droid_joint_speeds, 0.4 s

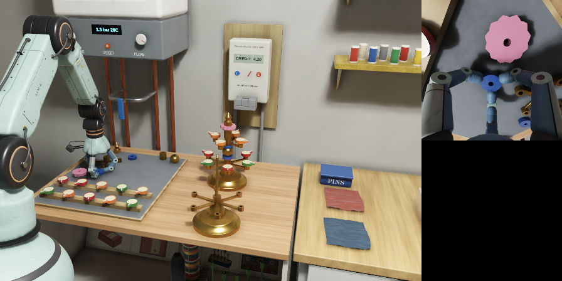R joints -6 36 102 -2 33 1, 476 57 12, 0 0 -100, 99 13 0, 30, tips 0 -25 132, 19 11 132, -19 11 132. Torso joints 252. Base. Camera -695 -660 676, 90 23 -38, 25 -97 0

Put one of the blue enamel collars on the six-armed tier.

[0.32, 0.15, -0.42, 0.09, 0.27, -0.39, 0.90, 0.000, 0.000, 0.000, 0.000, 0.000, 0.000, 0.000, 0.000, 0.000, 0.000, 0.000, 0.000, 0.000]
